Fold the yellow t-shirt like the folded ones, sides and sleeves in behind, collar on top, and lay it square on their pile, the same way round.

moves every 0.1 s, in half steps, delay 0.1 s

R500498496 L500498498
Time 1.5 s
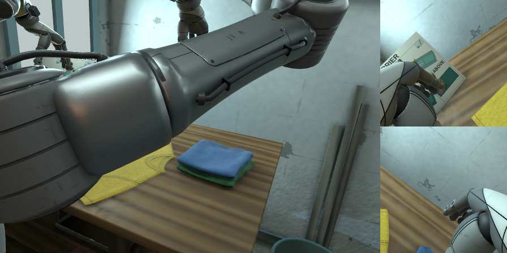C517 R495508440500600500541500591104t509490633i525612635m507613635r489613631e536487354 L382525470500600500459500409104t509510633i525388635m506387635r489387631e302525426

hold
R500500498
Re502498502 L500498496e500498500
Re504494502 Le498494498
Re506492501 L500500496e496492498
Re506492501 Le496492498
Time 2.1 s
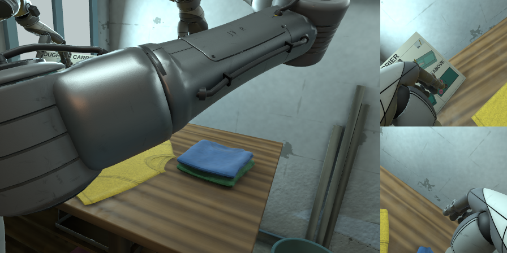C517 R495508441500600500541500591104t509490633i525612635m507613635r489613631e537486354 L382525470500600500459500409104t509510633i525388635m506387635r489387631e301524425

Re506488501 Le497490496
Re508486501 Le497488496
Re508486501 Le495486493
Re508484501 Le495486493
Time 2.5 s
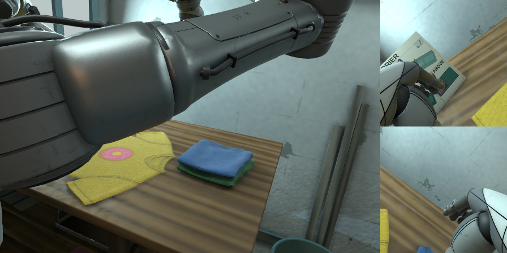C517 R495508441500600500541500591104t509490633i525612635m507613635r489613631e538483353 L382525470500600500459500409104t509510633i525388635m506387635r489387631e299522424

Re508482501 Le495484493
Re508482501 Le495482493
Re506482501 Le495484493
Re506484501 Le497486494
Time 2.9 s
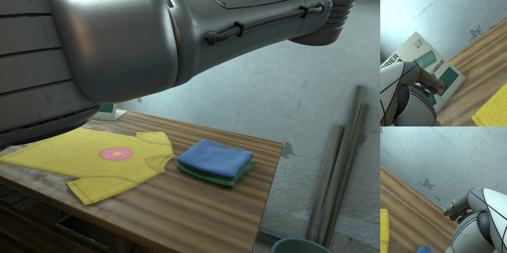C517 R495508441500600500541500591104t509490633i525612635m507613635r489613631e540479353 L382525470500600500459500409104t509510633i525388635m506387635r489387631e297518422

Re506484501 Le497486494
Re506482501 Le499486494
Re506482501 Le499484494
Re504482500 L500498498e499484494
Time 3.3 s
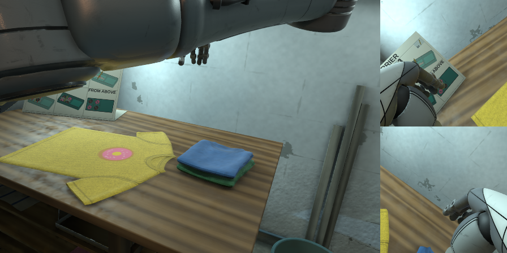C517 R495508441500600500541500591104t509490633i525612635m507613635r489613631e542473353 L382525470500600500459500409104t509510633i525388635m506387635r489387631e296513419

Re504486500 Le499486494
Re504486502 Le499486494
Re504484502 Le501486494
R500498496e502488502 L500496496e500490496
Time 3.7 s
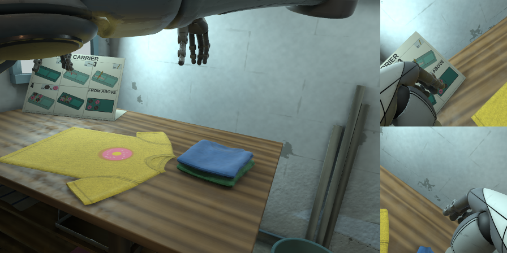C517 R495508441500600500541500591104t509490633i525612635m507613635r489613631e543469353 L382525470500600500459500409104t509510633i525388635m506387635r489387631e294509417

Re502492502 Le502492498
hold
Re500496502 Le504498500
hold
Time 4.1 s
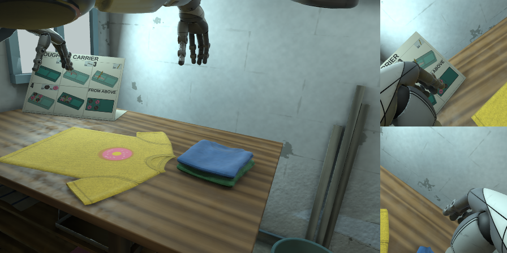C517 R495508440500600500541500591104t509490633i525612635m507613635r489613631e543467353 L382525470500600500459500409104t509510633i525388635m506387635r489387631e294508416

hold
hold
hold
R494512501500498500500t500502501i500498501m500498500r500498500 L504504498500498500500t500498501i500502501m500502500r500502500
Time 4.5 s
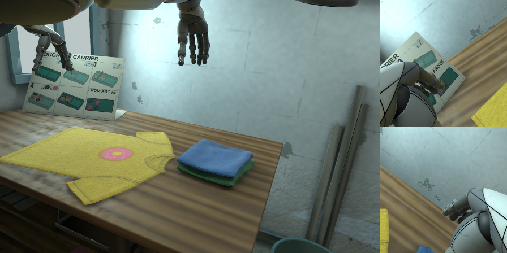C517 R495508440500600500541500591104t509490633i525612635m507613635r489613631e543467353 L382525470500600500459500409104t509510633i525388635m506387635r489387631e294508416

R487530509500496500500t501506501i500494501m500494500r500494500 L508512497500496500500t501494501i500506501m500506500r500506500
R478550514500494500500t501509500i500491500m500491500r500491500 L512522497502494500500t501491500i500509500m500509500r500509500
R474562517502492500500t502510500i500492499m500489500r500490500 L516530498502492500500t502490500i500508499m500511500r500511500
R474568517502492500500t502510500m500489500r500489500 L516538498500492500500t502490500m500511500r500511500
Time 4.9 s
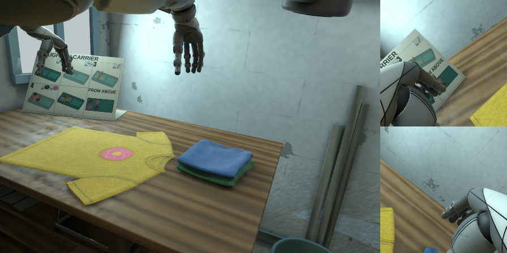C517 R490519444500600500537500593087t510499634i525602636m506604635r489604631e541472356 L385530470500600500463500407087t510501634i525398636m506396635r489396631e297512417

R476570515500492500500t502510500i500495499m500489500r500489500 L514542498500492500500t502490500i500505499m500511500r500511500
R478570514500492500500t502510500i500493500m500489500r500489500 L512544497500492500500t502490500i500507500m500511500r500510500
R480570512502492500500t502511500i500490500m500489500r500489500 L510548497500492500500t502489500i500510500m500511500r500511500
R483572510502492500500t502511500i500489500m500489500r500489500 L510550497502492500500t502489500i500511500m500511500r500511500
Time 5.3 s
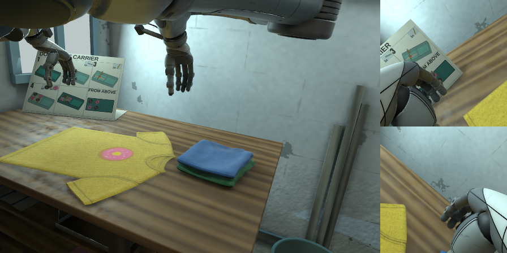C517 R485535448500600499531500595064t512512634i525594635m506590635r489590631e539481361 L387541470500600500469500405064t512488634i525406635m506410635r489410631e300519417

R485572508502492500500t501509500i500489500m500495500r500495500 L510552497502492500500t501491500i500511500m500505500r500505500
R487572507502492500500t500502500i500495500m500495500r500495500 L508556497500492500500t500498500i500505500m500505500r500505500
R491572505502492500500t500502500i500495500 L506556497500492500500t500498500i500505500
R494572501502492502500t500502500i500498500m500498500 L502558498502492500500t500498500i500502500m500502500
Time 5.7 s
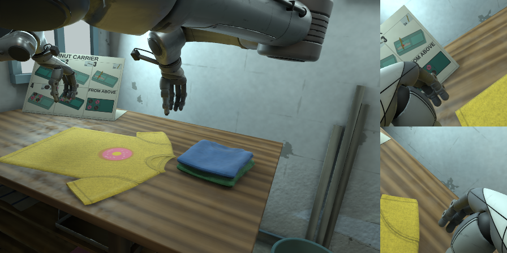C517 R482550450501600500526500597049t513519634i525584635m506583635r489583631e537488362 L389552470500600500474500403049t513481634i525415635m506417635r489417631e302525415

R496572498500492502500t501513498i500493499m500496499 L502560496502492500500t501487498i500508499m500504499
R498572498t500501500i500498500m500499500 L502564496t500499500i500502500m500501500
R500570498 L502566498m500499500
R502558498502500500500m500502501e492542497 L500556498e504522484
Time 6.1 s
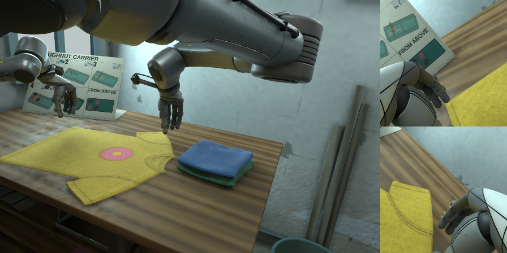C517 R482568450500600499521501598041t514523634i525580635m506580635r489582631e535499362 L389568470500600500479500402041t514477634i525420635m506420635r489418631e303535410

R500540498m500501500e492536497 L500542496m500499500
R500520496e496520498 L498522498
Re498504502
L500496498
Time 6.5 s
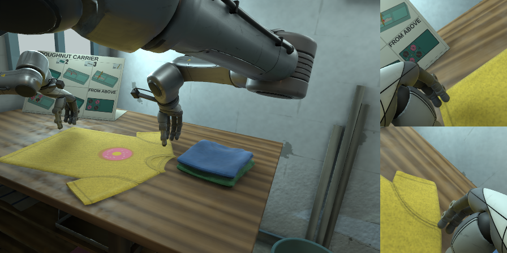C517 R482574450500600500521500598044t514521634i525581635m506581635r489582631e534504362 L389574470500600500479500402044t514479634i525419635m506419635r489418631e303537408

hold
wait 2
R500496496
L500494496
R500496496
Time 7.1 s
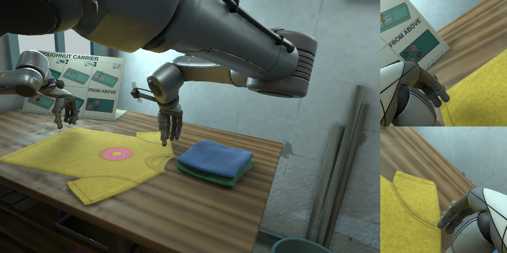C517 R482574450500600500521500598044t514521634i525581635m506581635r489582631e535503362 L389574470500600500479500402044t514479634i525419635m506419635r489418631e303537408

hold
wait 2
R500502498 L502502498
R498508500 L502508498
R496514500 L500512498
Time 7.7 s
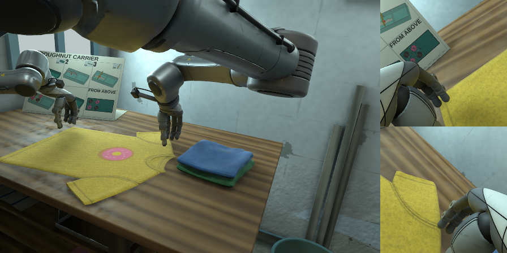C517 R482574450500600500521500598044t514521634i525581635m506581635r489582631e534504362 L389574470500600500479500402044t514479634i525419635m506419635r489418631e303537408

R496516500 L500516498
R496516500 L502518498
R496516500 L502516498
R496514498 L502514498
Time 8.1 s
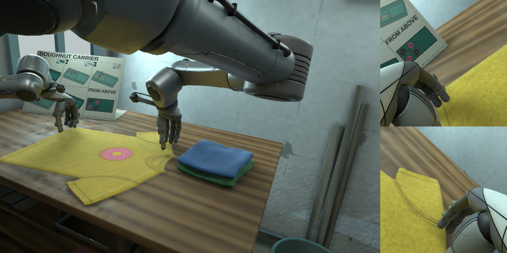C517 R481578450500600500521500598044t514521634i525581635m506581635r489582631e533506362 L389578470500600500479500402044t514479634i525419635m506419635r489418631e304539407

R498510498 L500510498
hold
R500500498
hold
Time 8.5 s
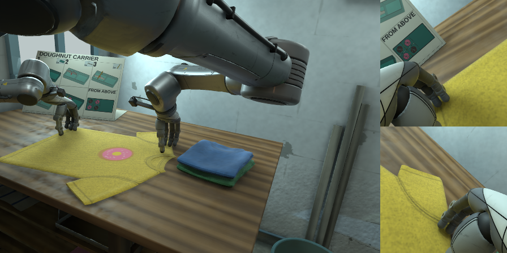C517 R480580450500600500521500598044t514521634i525581635m506581635r489582631e533507363 L389580470500600501479501402044t514479634i525419635m506419635r489418631e304540406

hold
R500500498 L500500498
R500502498 L500502498
R500504498 L500502498
Ri500501500 L500502498
R500504496
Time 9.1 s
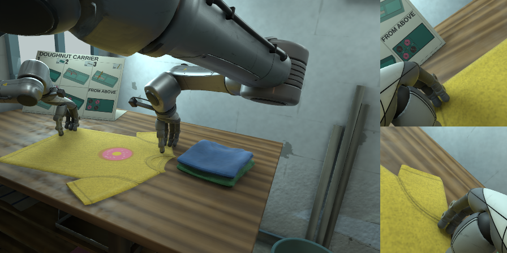C517 R480580451500600500521500598044t514521634i525580635m506581635r489582631e532507363 L389580470500600501479501402044t514479634i525419635m506419635r489418631e304540406

L500502498
Lt500501500i500499500
hold
Rr500499500 Lt500500501r500501500
R500504498502500498500t501503500i500497500m500496500r500496500 Lt501496500i500504500m500504500r500504500
Rt501504500i500496500r500495500 L500502496502500500500r500505500
R500504496502500500500i500496500m500495500r500495500 Lt501495500i500504500m500505500r500505500
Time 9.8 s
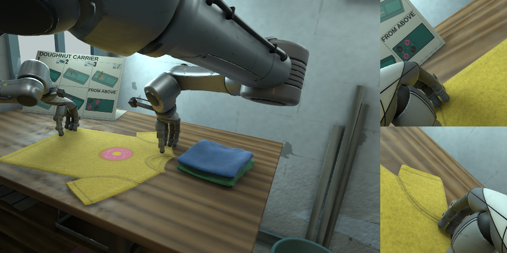C517 R480580451500600501521499598044t514521634i525580635m506580635r489580631e532507363 L390580470500600501479501402043t514479634i525420635m506419635r489420631e304540406

Rt501504500i500496500m500495500r500495500 Li500504500m500504500r500505500
Rt501504500i500496500m500495500r500495500 Lt501496500i500504500m500504500r500505500
Ri500496500m500495500r500495500 Lt501495500i500504500m500504500r500505500
Rt501505500i500496500m500495500r500495500 Lt501495500i500504500m500504500r500505500
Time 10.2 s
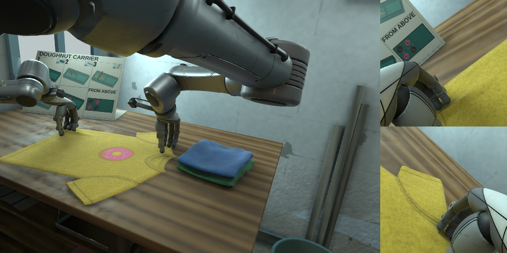C517 R480580450500600502521498598035t514523634i525575635m506573635r489573631e533508362 L390580470500600501479501402034t514476634i525426635m506426635r489427631e304540406

Ri500496500m500495500r500495500 Lt501495500i500504500m500504500r500505500
Rt501505500i500496500m500495500r500495500 Lt501494500i500504500m500504500r500505500
Rt501505500i500496500m500495500r500495500 Lt501494500i500504500m500504500r500505500
Rt501506500i500496500m500495500r500495500 Lt501494500i500504500m500504500r500505500
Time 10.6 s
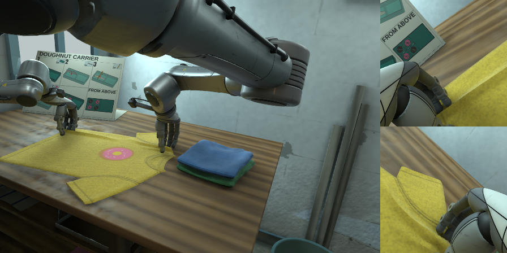C517 R480580450500600502521498598027t514525634i525570635m506567635r489567631e533507362 L390580470500600501479501402025t515472635i525430635m506430635r489433631e304540406

Rt501506500i500496500m500495500r500495500 Lt501494500i500504500m500504500r500505500
Rt501506500i500495500m500495500r500495500 Lt501494500i500505500m500504500r500505500
Rt501507500i500495500m500495500r500495500 Lt501493499i500505500m500505500r500505500
Rt501507500i500495500m500495500r500495500 Lt501493499i500505500m500505500r500505500
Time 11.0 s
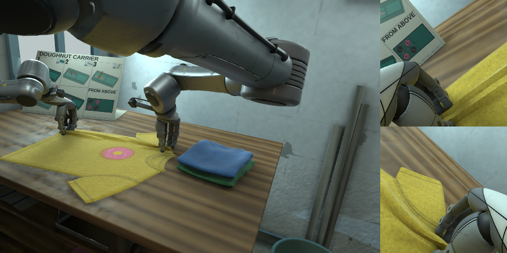C517 R480580450500600502521498598019t515529635i525566635m506562635r489561632e533507362 L390580470500600501479501402017t516467635i525434635m506435635r489438632e304540406

Rt501507500i500495500m500495500r500494500 Lt501493500i500505500m500505500r500506500
Rt501507500i500495500m500495500r500494500 Lt501495500i500505500m500505500r500506500
Rt501508500i500495500m500494500r500495500 Lt501495500i500505500m500505500r500506500
Rt501508500i500494500m500494500 Lt501493500i500506500m500505500
